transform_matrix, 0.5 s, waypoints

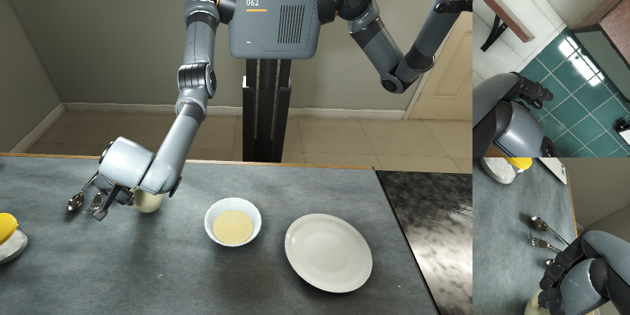R 609 -356 101, -19 9 -98, -43 -90 0, 2, tips 18 35 123, 24 52 124, 6 56 126, -14 60 120. L 532 281 488, 41 -91 -7, -91 -41 0, 96, tips 17 13 122, 29 -106 124, 6 -107 125, -18 -107 121. Camera 996 -53 608, -73 -6 -68, -7 100 -1
right matrix: 0.883 -0.427 -0.194 0.609 -0.418 -0.904 0.088 -0.356 -0.213 0.003 -0.977 0.101; gripper: 0.002; thumb: 0.018 0.035 0.123; index: 0.024 0.052 0.124; middle: 0.006 0.056 0.126; ring: -0.014 0.060 0.120
left matrix: 0.024 -0.912 0.409 0.532 -0.064 -0.409 -0.910 0.281 0.998 -0.004 -0.068 0.488; gripper: 0.096; thumb: 0.017 0.013 0.122; index: 0.029 -0.106 0.124; middle: 0.006 -0.107 0.125; ring: -0.018 -0.107 0.121

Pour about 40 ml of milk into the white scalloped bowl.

right matrix: 0.876 -0.434 -0.210 0.608 -0.425 -0.901 0.089 -0.356 -0.228 0.011 -0.974 0.106; gripper: 0.000; thumb: 0.021 0.063 0.109; index: 0.023 0.036 0.116; middle: 0.006 0.042 0.118; ring: -0.014 0.056 0.119
left matrix: 0.024 -0.912 0.409 0.532 -0.064 -0.409 -0.910 0.282 0.998 -0.005 -0.068 0.488
